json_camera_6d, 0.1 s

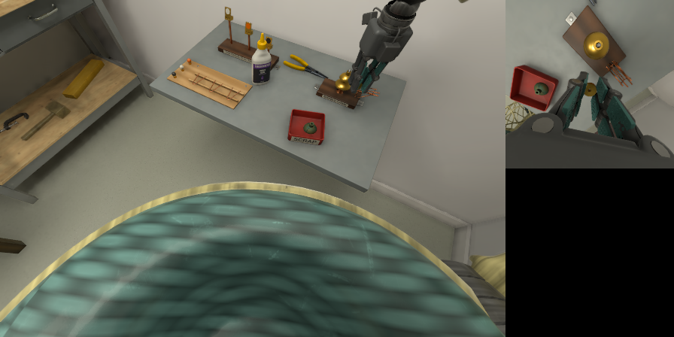R 295 -239 569, -1 46 89, 100 2 0, 18. Base. Camera 506, 0 -46 -89
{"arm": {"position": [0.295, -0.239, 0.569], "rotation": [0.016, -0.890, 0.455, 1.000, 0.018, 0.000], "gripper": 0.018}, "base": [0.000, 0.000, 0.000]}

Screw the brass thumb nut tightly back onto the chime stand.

{"arm": {"position": [0.292, -0.276, 0.565], "rotation": [-0.132, -0.883, 0.451, 0.991, -0.113, 0.069], "gripper": 0.000}, "base": [0.000, 0.000, 0.000]}
